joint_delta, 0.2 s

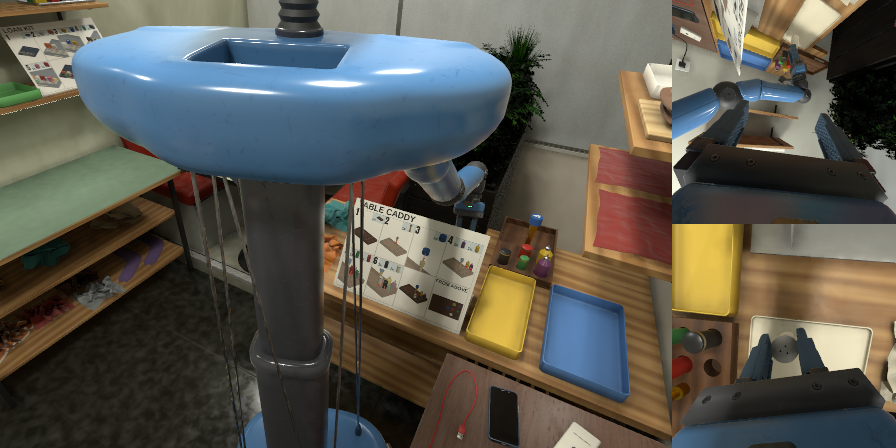R joints 25 42 40 -8 -104 -22, 521 -455 105, -39 3 -92, 7 100 0, 36. L joints -14 31 109 60 -106 -41, 511 -86 437, -3 -85 -53, 100 -4 0, 94. Torso joints 846. Base. Camera -675 -169 915, 82 12 -56, 16 -99 2

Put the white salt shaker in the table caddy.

R503508489467519410496 L500499501500500500500 B500500500
